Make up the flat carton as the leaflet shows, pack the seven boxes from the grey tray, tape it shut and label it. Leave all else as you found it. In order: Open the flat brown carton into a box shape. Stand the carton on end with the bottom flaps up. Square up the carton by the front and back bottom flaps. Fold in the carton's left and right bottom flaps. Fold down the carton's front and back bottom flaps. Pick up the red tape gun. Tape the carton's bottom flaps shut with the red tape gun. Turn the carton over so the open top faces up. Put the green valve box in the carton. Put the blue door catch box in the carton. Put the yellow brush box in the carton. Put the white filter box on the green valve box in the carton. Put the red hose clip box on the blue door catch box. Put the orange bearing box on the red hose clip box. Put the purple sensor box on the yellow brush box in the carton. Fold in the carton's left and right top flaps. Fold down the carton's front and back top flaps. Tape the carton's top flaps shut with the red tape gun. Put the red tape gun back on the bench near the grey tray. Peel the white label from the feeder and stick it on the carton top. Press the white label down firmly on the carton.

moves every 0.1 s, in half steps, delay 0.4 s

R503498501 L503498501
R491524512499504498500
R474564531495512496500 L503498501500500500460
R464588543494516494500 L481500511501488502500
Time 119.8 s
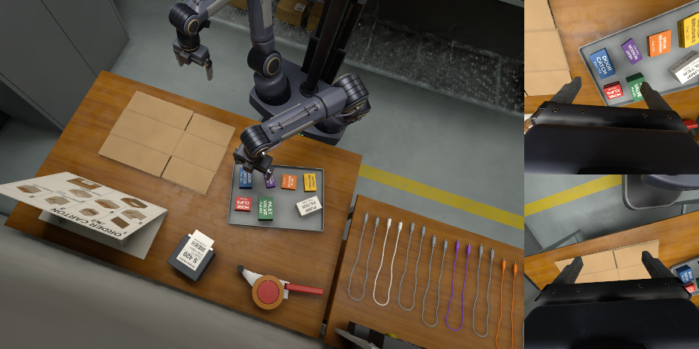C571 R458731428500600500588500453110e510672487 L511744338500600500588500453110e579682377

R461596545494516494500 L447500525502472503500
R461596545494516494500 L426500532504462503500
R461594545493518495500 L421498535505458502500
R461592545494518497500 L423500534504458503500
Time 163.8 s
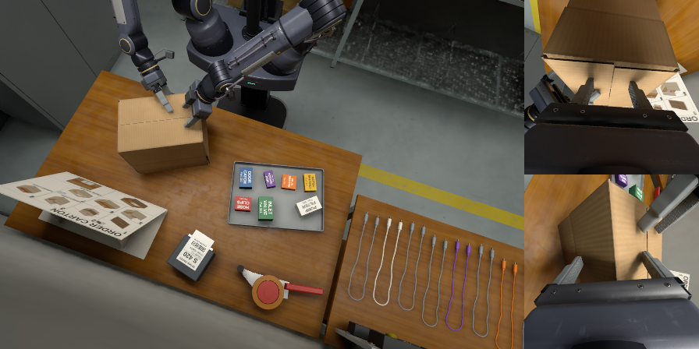C571 R439737393545565439511428432110e413631468 L453726378443581489517499401064e549635403

R475454537 L501488502
R493484513 L501466502
L502442499
R501498502 L502420499
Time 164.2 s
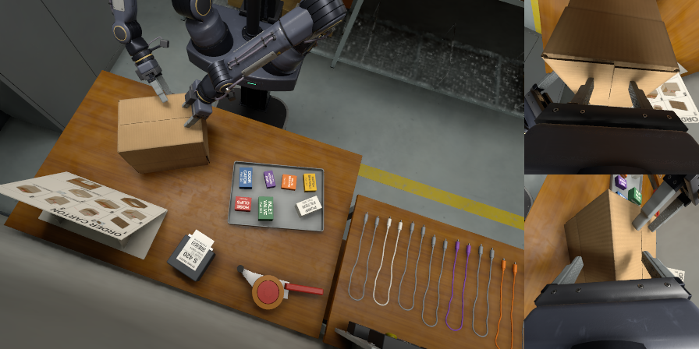C571 R433726401545565439512428432110e422625482 L453725378443581490517500401064e550635403

L501410502
R493498504502504499500 L501412502
R449492511507518492500 L501442502
R400486517513532481500 L501480502
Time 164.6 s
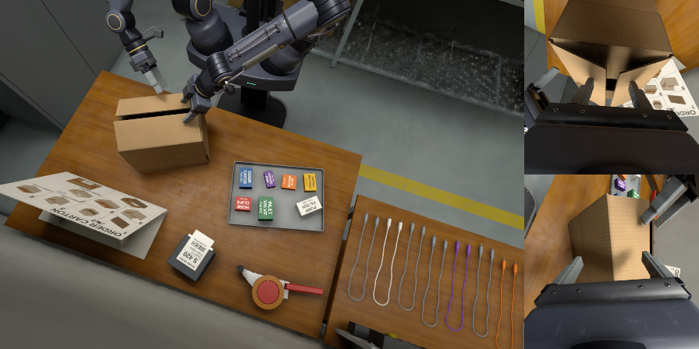C571 R432725403546565439512428432110e423625484 L453716378443582490517500401064e552633406

R377482521516540475500
R375482522518542474460
R375484522518542474460
R375484522516542475460
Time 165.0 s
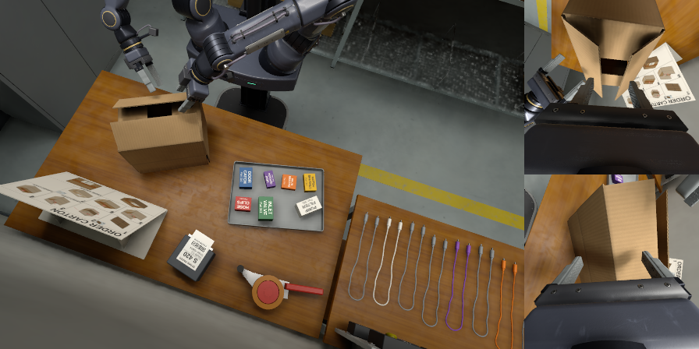C571 R424723404543565438502430428110e423625485 L453701378444582490517500401064e556630411

R375482522516542475500
R379482522517542477460
R377484521517542477500
R375484522516542475500
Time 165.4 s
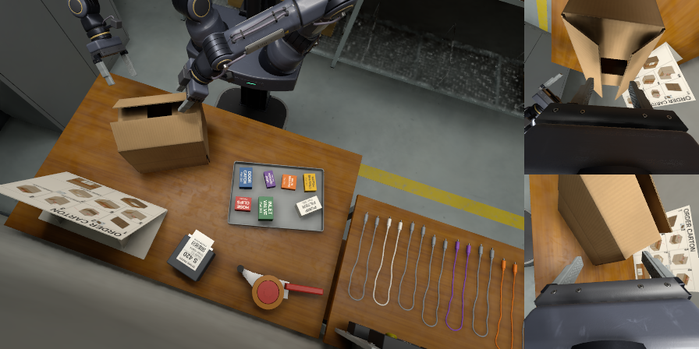C571 R396720409536566434466443425108e421626483 L453701378444582490517500401064e556630411

R376484524516542475500
R378482523516544475500
R379482522517542477500
R376482524517542477500 L503492501
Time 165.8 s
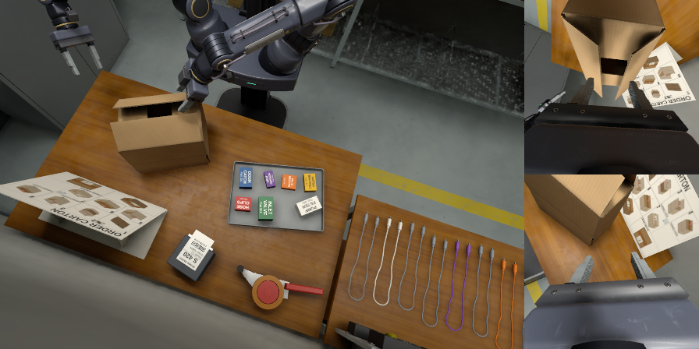C571 R369716413527569433435462434066e414629477 L453702378444582490517500401064e556630411

R379484522516542475500 L503460501
R390484521515540478500 L504432503
R434488514509526488500 L504448503
R480494505 L504480503
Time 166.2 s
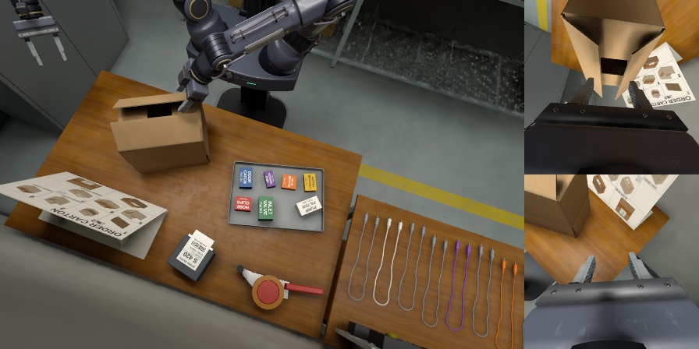C571 R341713418520573435412484455061e403638469 L453701378444582490517500401064e556630411

hold
R503496501
R503496501500500500500
hold
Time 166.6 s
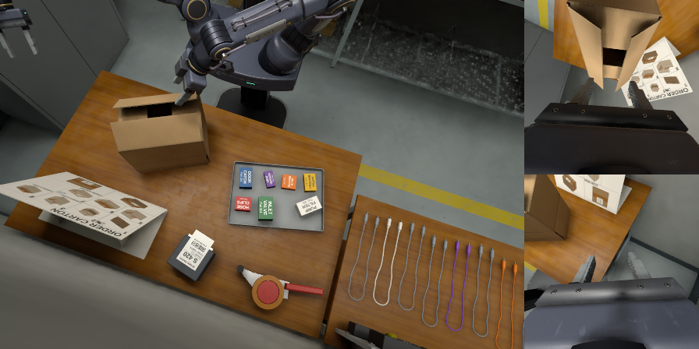C571 R322711421515577438403500476061e391651465 L453692378444582490517500401064e558628414

L503500501
L503500501
L503500501
hold
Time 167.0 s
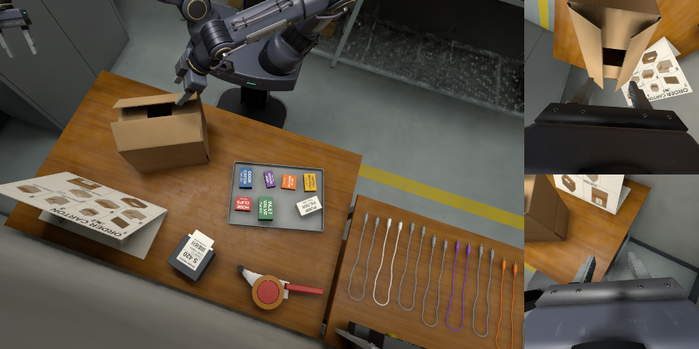C571 R322711421515577438403500477061e390651465 L453691378444582490517500401064e558628414

hold
B500500502
B502502508
B505504516
B508505525
B510507533
B512509541
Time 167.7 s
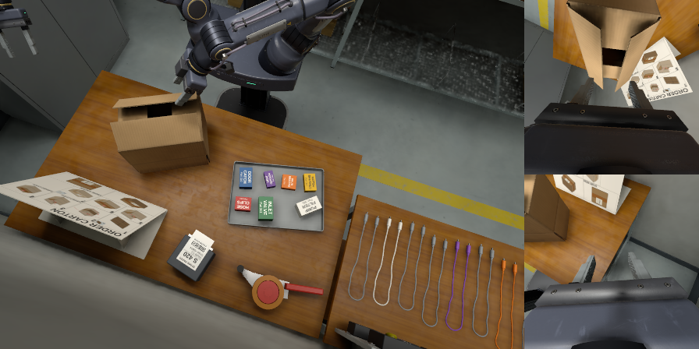C571 R322711421515577438403500476061e390651464 L453692378444582490517500402064e558629414

B513510547
B515512555
B517514561
B519515567
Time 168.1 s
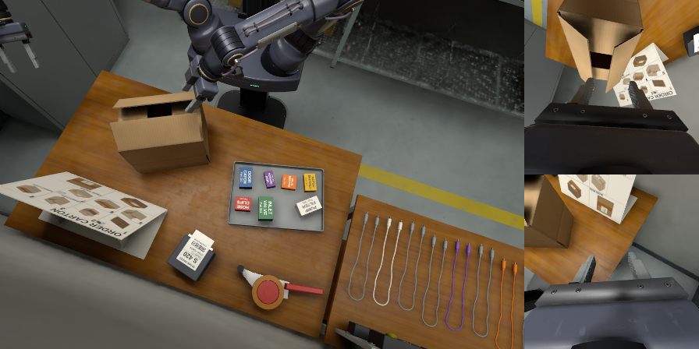C571 R328711404520577439405500469061e393651452 L462692371445582486524500403064e564629414

B521516573
B521517576
B521518577
B522518581
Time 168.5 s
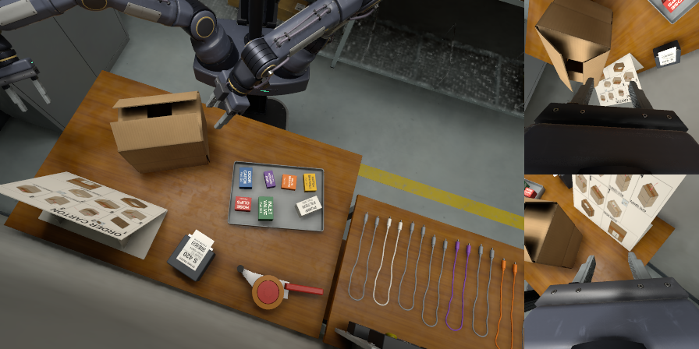C571 R347711369529577443411500455061e403651427 L484692357447582477540500408064e577629416

B523519583
B523518581
B523519581
B522518578
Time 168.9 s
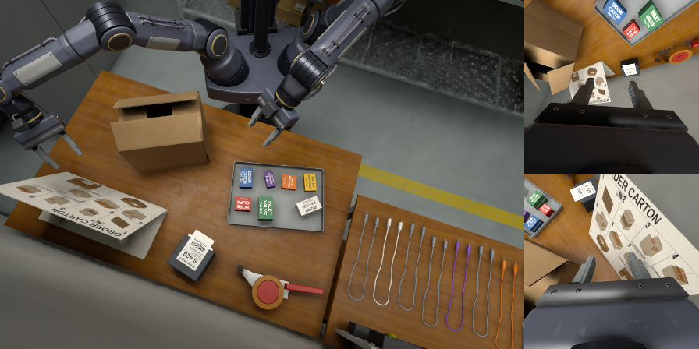C571 R381711325541577451424500435061e423651394 L518692345454582466559500419064e595629423

B521517576
B520516574
B519516569
B519515565
